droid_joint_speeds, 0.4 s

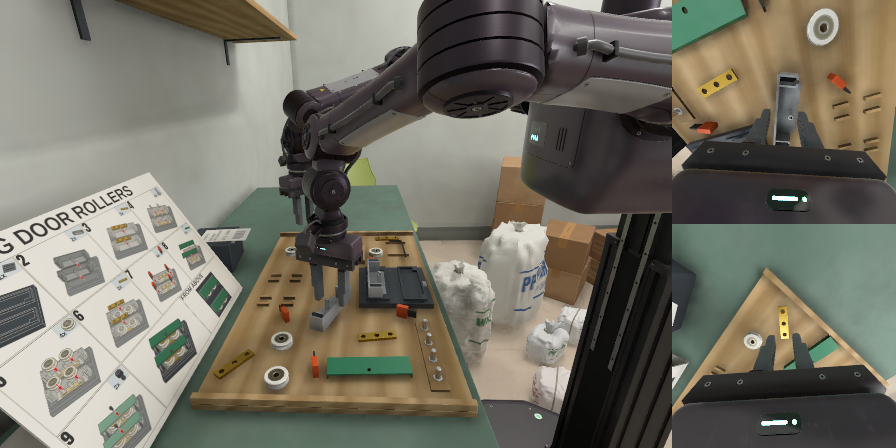R joints 103 25 -123 64 -71 22 -7, 611 -234 903, 0 0 -100, -70 -72 0, 24. L joints 100 19 -115 85 -69 11 44, 517 80 867, 0 0 -100, 92 -39 0, 39. Torso joints 708. Base. Camera 459 624 1221, 7 -93 -36, -100 -7 -4

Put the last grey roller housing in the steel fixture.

[0.00, 0.00, 0.00, 0.00, 0.00, 0.00, 0.00, 0.78, -0.04, -0.01, -0.01, -0.02, 0.03, -0.03, 0.00, 0.65, 0.000, 0.000, 0.000, 0.000]
